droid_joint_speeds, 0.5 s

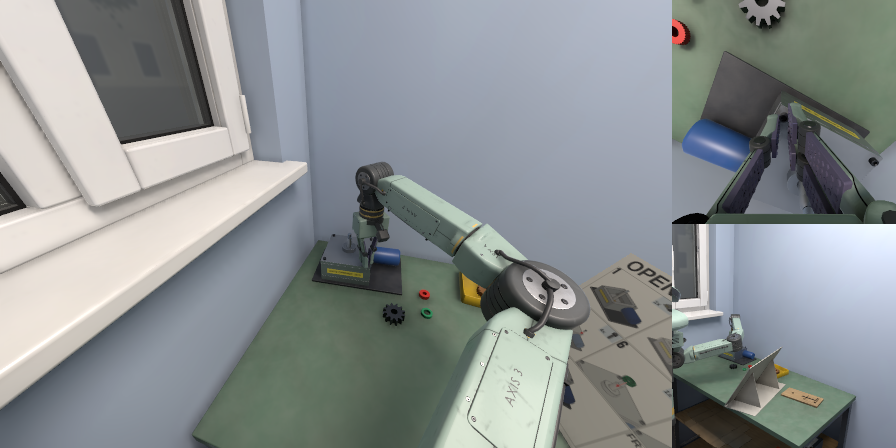R joints 34 100 -79 86 -81 101 -160, 773 99 103, 0 0 -100, -56 83 0, 8. Torso joints 603. Base. Camera 242 27 537, 82 26 -51, 30 -95 0

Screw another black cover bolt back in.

[0.05, 0.10, -0.11, 0.01, 0.11, -0.11, 2.17, 0.94, 0.000, 0.000, 0.000, 0.000]
